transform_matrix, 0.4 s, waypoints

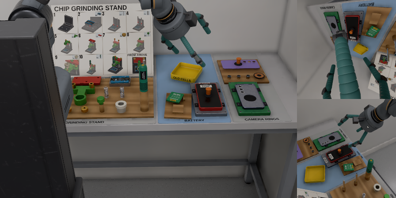R 363 -468 1032, 39 -50 -77, -48 60 -64, 128. Base. Camera -729 -321 1568, 83 1 -55, 0 -100 -2
matrix: -0.786 -0.476 0.394 0.363 -0.618 0.603 -0.504 -0.468 0.002 -0.640 -0.768 1.032; gripper: 0.128
base: 0.000 0.000 0.000

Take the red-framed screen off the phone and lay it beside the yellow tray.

matrix: -0.786 -0.476 0.394 0.364 -0.618 0.603 -0.504 -0.468 0.002 -0.640 -0.768 0.938
